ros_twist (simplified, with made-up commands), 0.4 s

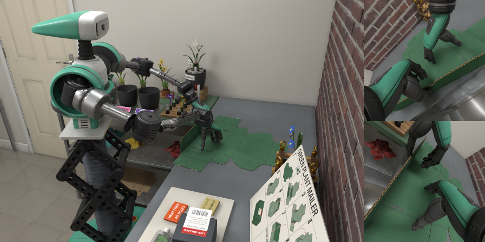R 537 7 872, -3 -8 -100, 57 82 -8, 96, tips 15 -13 123, 21 104 125, 5 105 125, -13 107 122, -28 103 103. L 518 132 911, 1 -1 -100, -87 49 -1, 34, tips 15 -18 124, 21 -67 125, 5 -68 125, -13 -65 122, -28 -71 109. Base. Camera 410 -1271 1650, 0 89 -45, 100 -2 -4

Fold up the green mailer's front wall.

right_twist: {linear: {x: 0.000, y: 0.000, z: 0.000}, angular: {x: 0.00, y: 0.00, z: 0.00}}
right_gripper: {position: 0.087}
right_thumb: {thumb_x: 0.000, thumb_y: 0.000, thumb_z: 0.000}
right_index: {index_x: 0.000, index_y: 0.000, index_z: 0.000}
right_middle: {middle_x: -0.004, middle_y: 0.002, middle_z: -0.001}
right_ring: {ring_x: 0.000, ring_y: 0.000, ring_z: 0.000}
right_little: {little_x: 0.000, little_y: 0.000, little_z: 0.000}
left_twist: {linear: {x: -0.054, y: 0.020, z: 0.001}, angular: {x: -0.23, y: -0.36, z: -0.30}}
left_gripper: {position: 0.028}
left_thumb: {thumb_x: 0.000, thumb_y: 0.000, thumb_z: 0.000}
left_index: {index_x: 0.000, index_y: 0.013, index_z: 0.000}
left_middle: {middle_x: -0.001, middle_y: 0.013, middle_z: 0.000}
left_ring: {ring_x: 0.000, ring_y: 0.020, ring_z: 0.000}
left_little: {little_x: 0.000, little_y: 0.022, little_z: 0.000}
cmd_vel: {linear: {x: 0.000, y: 0.000}, angular: {z: 0.000}}
